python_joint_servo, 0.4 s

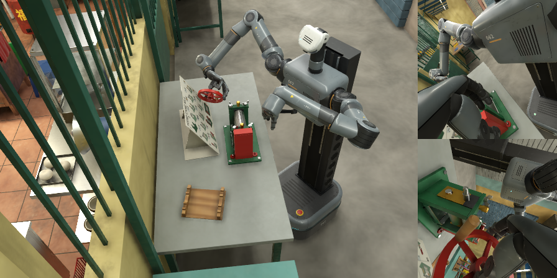R joints 55 129 -97 113 4 80 -25, 380 -368 261, 72 58 -38, -63 77 0, 79, tips 18 -1 125, 28 96 126, 6 94 125, -14 43 56. L joints 97 75 -61 123 148 -76 -53, 364 46 356, 0 0 -100, 58 82 0, 42, tips 17 -17 123, 26 -76 125, 6 -77 124, -13 -40 67. Torso joints 642. Base. Camera 1217 903 1547, -35 -59 -73, -80 59 -9
right.servo_j([0.962, 2.257, -1.700, 1.974, 0.064, 1.395, -0.435])
right.gripper.move(0.079)
right.move_thumb(0.018, -0.001, 0.125)
right.move_index(0.028, 0.096, 0.126)
right.move_middle(0.006, 0.094, 0.125)
right.move_ring(-0.014, 0.043, 0.056)
left.servo_j([1.685, 1.305, -1.067, 2.149, 2.579, -1.328, -0.920])
left.gripper.move(0.042)
left.move_thumb(0.017, -0.017, 0.123)
left.move_index(0.026, -0.076, 0.125)
left.move_middle(0.006, -0.077, 0.124)
left.move_ring(-0.013, -0.040, 0.067)
torso.move(0.642)
base.move(0.000, 0.000, 0.000)

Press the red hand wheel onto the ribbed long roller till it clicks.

right.servo_j([0.884, 2.255, -1.900, 1.861, -0.018, 1.618, -0.947])
right.gripper.move(0.065)
right.move_thumb(0.017, 0.027, 0.126)
right.move_index(0.027, 0.084, 0.129)
right.move_middle(0.006, 0.073, 0.122)
right.move_ring(-0.013, 0.042, 0.056)
left.servo_j([1.684, 1.308, -1.066, 2.151, 2.579, -1.329, -0.921])
left.move_thumb(0.017, -0.017, 0.124)
